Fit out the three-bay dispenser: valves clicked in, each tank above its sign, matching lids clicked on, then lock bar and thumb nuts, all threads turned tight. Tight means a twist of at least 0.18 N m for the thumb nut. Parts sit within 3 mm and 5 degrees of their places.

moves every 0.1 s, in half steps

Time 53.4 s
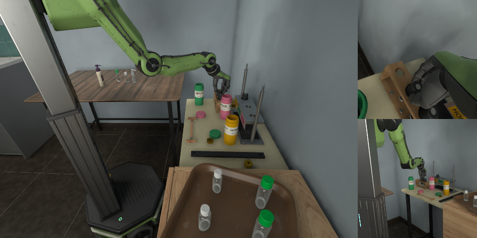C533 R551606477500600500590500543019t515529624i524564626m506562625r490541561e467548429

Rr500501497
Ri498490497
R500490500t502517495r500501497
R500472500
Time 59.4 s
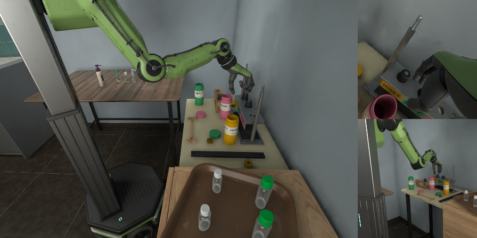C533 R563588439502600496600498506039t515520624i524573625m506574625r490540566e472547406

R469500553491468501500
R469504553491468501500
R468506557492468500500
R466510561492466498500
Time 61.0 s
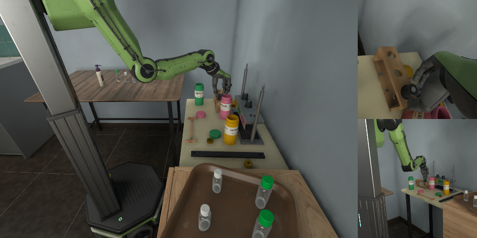C533 R549602464507599488586501551038t515520624i524573625m506574625r490540566e463551420

R500524500t500502500i500499500m500498500
R500512500t500505499i500497499m500497499
Rt500499500i500501500m500499500
Ri500501500
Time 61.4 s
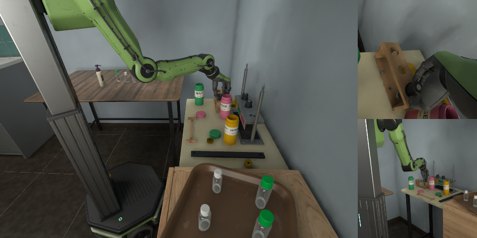C533 R549606464507599488586500551032t515524624i524571625m506571625r490540566e463551421

R500500500t500501501i500497501m500497501
Rt500503500m500496500
Rt500504500i500495500m500495500
Rt500505500i500493500m500495500
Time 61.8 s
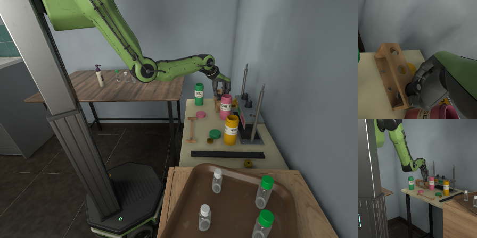C533 R549606464507599488586500551026t515526624i524567626m506566625r490540566e463551421

Ri500493499m500495500
Rt500504500i500496500m500495500
Rt500499500i500499499m500495500
Rt500502499i499497499m500499499
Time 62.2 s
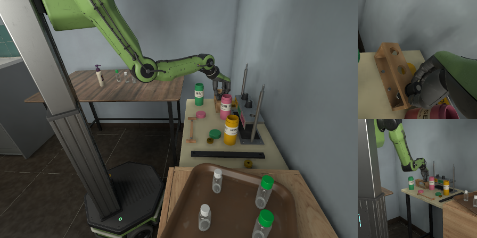C533 R549606464507599488586500551022t515526625i524564626m506562626r490540566e463551421

Rt501508498i499494498m500497498r500500499
Rt501515496i499492498m500496497r500500497
Rt501517496i499491498m500494498
Rm500494498r500500497
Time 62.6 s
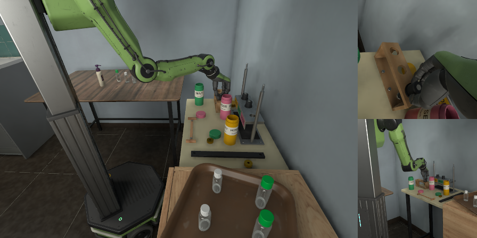C533 R549606464507599488586500551019t514529624i525564626m506562625r490540563e463551421

Rt502515496i498490497r500500497
Rm500493497
Rt502515496r500500497
R500498500t503516495i498489497
R500482500m499493497r500501497
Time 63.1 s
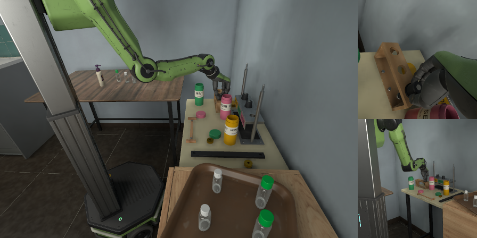C533 R549606464507599488586500551019t515529624i524563626m507562625r490540559e463551421

R500462500t503517495
R500434500500502500500
R501414498500504500500r500501499
R504402487500508500500
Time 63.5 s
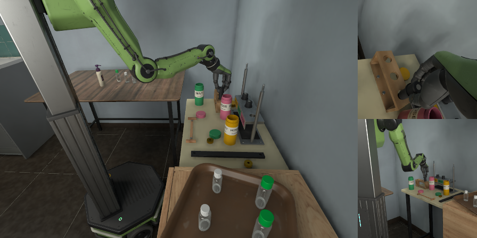C533 R549593464507599488586500550019t515529624i525564626m506561625r490542557e463551420

R510404474500512500500
R519416452501520498500
R526432431501528498500
R530452417500532500500
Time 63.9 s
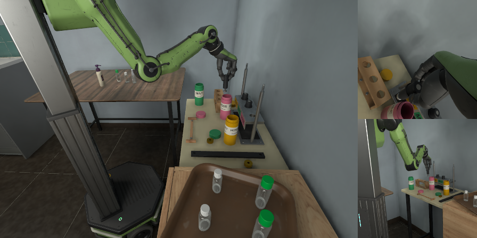C533 R553576455506599487593499538018t515529624i525564626m506561625r490542556e468549414

R534470412498534499500
R535488408499534497500
R535500406499534497500
R534510404499534497500
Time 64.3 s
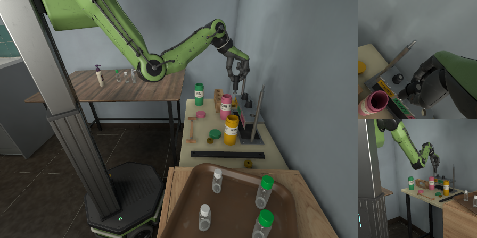C533 R560572436504599486599498514018t515529624i525564626m506561625r490542556e473545403

R535518402499534497500
R535528402499532497500
R535532406498530499500
R532534418498524499500
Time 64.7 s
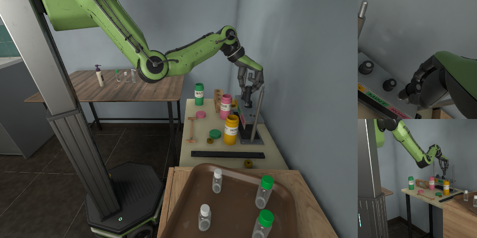C533 R567578416501599485600497491018t515529624i525564626m506561625r490542556e476542393

R525530434500518500500
R512518462500510500500
hold
R499498497
